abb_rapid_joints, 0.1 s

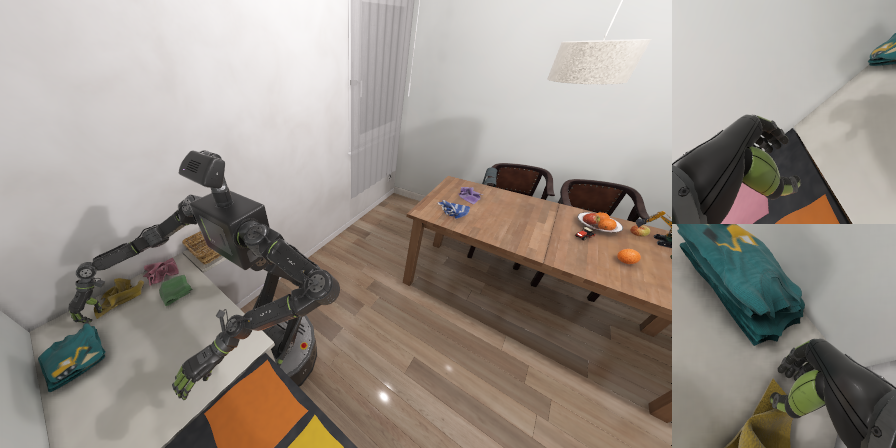R joints 38 46 -26 52 68 -56 -31, 562 -479 783, -7 -1 -100, 97 23 -7, 31, tips 15 24 125, 21 70 126, 4 70 126, -13 71 121, -27 73 109. L joints 71 86 -100 129 -1 -30 85, 444 292 931, 41 -11 -91, -88 22 -42, 51, tips 15 -14 125, 21 -80 125, 4 -80 126, -13 -80 122, -28 -83 110. Torso joints 435. Base. Camera 454 885 1774, -65 -49 -58, -59 81 -4
T_ROB_R: MoveAbsJ [38.3,45.7,-25.6,51.8,67.5,-55.7,-30.9], vmax, fine, tool0;
T_ROB_R: g_MoveTo 31.2;
T_ROB_R: Set_thumb [14.6,23.6,124.8];
T_ROB_R: Set_index [20.9,69.5,125.7];
T_ROB_R: Set_middle [4.0,70.2,125.6];
T_ROB_R: Set_ring [-12.6,70.7,121.3];
T_ROB_R: Set_little [-27.4,72.6,109.4];
T_ROB_L: MoveAbsJ [70.5,86.5,-99.6,129.1,-0.7,-29.8,84.8], vmax, fine, tool0;
T_ROB_L: g_MoveTo 51.3;
T_ROB_L: Set_thumb [14.8,-13.5,124.5];
T_ROB_L: Set_index [21.4,-79.8,125.3];
T_ROB_L: Set_middle [4.0,-79.9,125.6];
T_ROB_L: Set_ring [-12.8,-80.3,121.6];
T_ROB_L: Set_little [-27.5,-82.8,109.6];
Set_torso [435.1];
Set_base [0.0,0.0,0.0];

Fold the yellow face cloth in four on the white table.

T_ROB_R: MoveAbsJ [38.1,45.0,-25.5,50.6,67.5,-54.8,-31.8], vmax, fine, tool0;
T_ROB_R: g_MoveTo 30.9;
T_ROB_R: Set_thumb [14.7,23.3,124.9];
T_ROB_R: Set_index [20.9,69.4,125.1];
T_ROB_R: Set_middle [4.1,70.5,125.7];
T_ROB_R: Set_ring [-12.6,70.7,121.4];
T_ROB_R: Set_little [-27.3,72.4,109.4];
T_ROB_L: g_MoveTo 51.5;
T_ROB_L: Set_thumb [14.6,-13.3,124.5];
T_ROB_L: Set_index [21.4,-79.7,125.3];
T_ROB_L: Set_middle [4.0,-80.0,125.6];
T_ROB_L: Set_ring [-12.8,-79.9,121.6];
T_ROB_L: Set_little [-27.4,-82.5,109.6];
Set_base [0.1,0.1,0.0];
